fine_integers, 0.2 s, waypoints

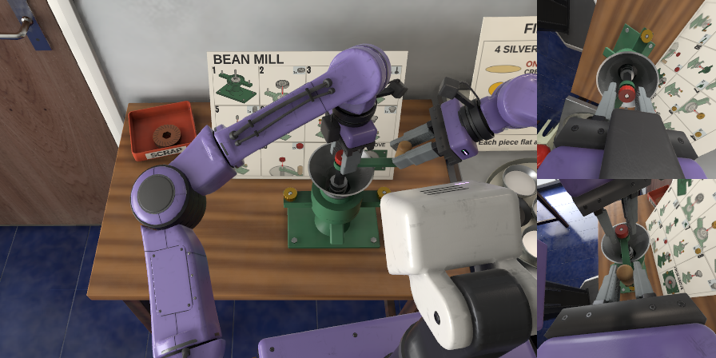R 431 -134 267, 13 76 -64, 98 -17 0, 26. L 447 -35 257, 0 1 -100, 99 16 0, 36. Base. Camera -34 160 979, 54 -6 -84, -16 -99 -3
43064,-13400,26689,-18667,-15637,-8723,2616,44721,-3521,25652,-20302,-23846,-73,3608,0,0,0

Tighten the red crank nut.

43099,-13296,26543,-18682,-15661,-8733,1649,44816,-3458,25717,-12438,-28730,-26,8,-13,-6,-3
